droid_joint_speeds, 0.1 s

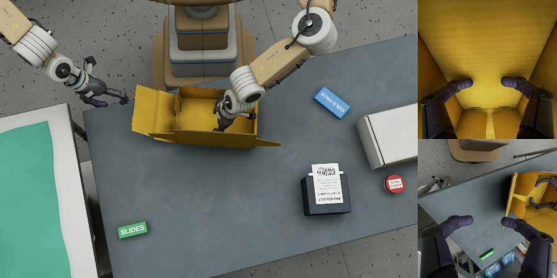R joints 97 59 -101 111 -59 10 60, 392 -258 117, 13 43 -90, 7 90 44, 47, tips 0 -32 130, 0 31 130. L joints 90 2 -117 71 -49 14 -22, 420 31 2, -3 -26 -96, 100 -10 0, 46, tips 0 31 130, 0 -32 130. Torso joints 507. Base. Camera 789 1 1280, -24 1 -97, 3 100 0

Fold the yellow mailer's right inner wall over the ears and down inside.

[-0.51, -0.09, -0.16, -0.30, 0.51, -0.20, -0.35, 0.63, 0.000, 0.000, 0.000, 0.000, 0.000, 0.000, 0.02, 0.02, 0.00, 0.03, 0.00, 0.00, 0.01, 0.60, 0.000, 0.000, 0.000, 0.000, 0.000, 0.000, -0.007, 0.000, 0.002, 0.01]
